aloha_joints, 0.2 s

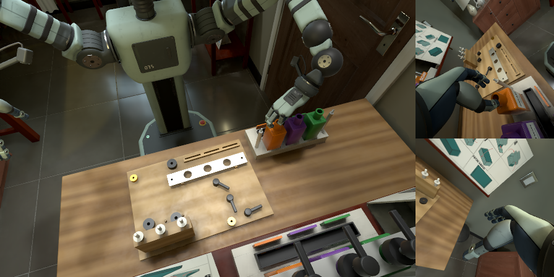R joints 170 36 40 89 77 -27 -37, 476 -329 1138, 1 0 -100, 96 -29 0, 81, tips 13 -10 103, 18 89 104, 3 90 105, -11 90 102. L joints 153 46 18 89 23 -60 -99, 492 301 960, -2 -2 -100, -31 95 -2, 40, tips 13 -13 105, 20 -66 106, 6 -65 105, -8 -34 55. Torso joints 597. Base. Camera 852 -3 1536, -52 12 -84, 28 96 -3
[2.666, 0.804, 0.316, 1.556, 0.397, -1.039, -1.729, 0.49, 0.013, -0.013, 0.105, 0.020, -0.066, 0.106, 0.006, -0.065, 0.105, -0.008, -0.034, 0.055, 2.964, 0.633, 0.693, 1.546, 1.351, -0.470, -0.646, 1.00, 0.013, -0.010, 0.103, 0.018, 0.089, 0.104, 0.003, 0.090, 0.105, -0.011, 0.090, 0.102, 0.597, 0.000, 0.000, 0.000]

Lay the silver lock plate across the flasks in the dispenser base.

[2.714, 0.812, 0.423, 1.715, 0.457, -0.786, -1.439, 0.70, 0.013, -0.004, 0.105, 0.020, -0.075, 0.106, 0.006, -0.074, 0.105, -0.008, -0.033, 0.056, 2.964, 0.633, 0.693, 1.546, 1.350, -0.470, -0.646, 1.00, 0.013, -0.010, 0.103, 0.018, 0.089, 0.104, 0.003, 0.090, 0.105, -0.011, 0.090, 0.102, 0.597, 0.000, 0.000, 0.000]
